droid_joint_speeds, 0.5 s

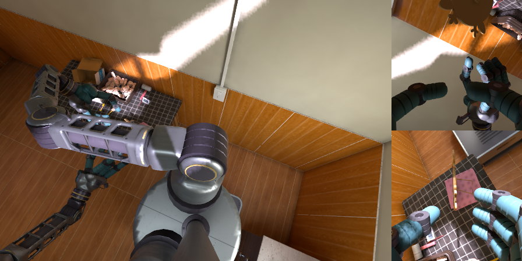R joints -14 99 -81 57 -126 -89 89, 655 -343 298, -54 -7 -84, 43 83 -35, 60, tips 0 -46 232, 37 43 235, 0 43 235, -37 43 235. L joints 29 90 11 90 62 58 121, 558 -153 309, 6 -100 -4, 89 7 -45, 30, tips 0 31 208, 37 -162 209, 0 -28 210, -37 -162 209. Torso joints 204. Camera 1 -52 1361, 14 -34 -93, -92 -39 0

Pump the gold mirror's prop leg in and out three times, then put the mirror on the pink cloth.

done
